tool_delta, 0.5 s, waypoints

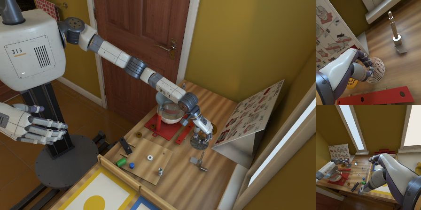R -272 459 403, 52 62 59, 77 -5 -63, 96, tips 15 -12 123, 21 106 124, 4 106 125, -13 107 122, -28 104 102. L 274 821 631, 0 100 -1, -91 0 41, 16, tips 15 -32 124, 24 -63 125, 6 -63 125, -10 -40 66, -21 -39 59. Base. Camera 1686, 5 69 72, 100 -8 0

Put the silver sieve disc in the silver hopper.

R500500500 L500500503500500500489t500495500i500506499m500505500r500500500l501500500 B500500500
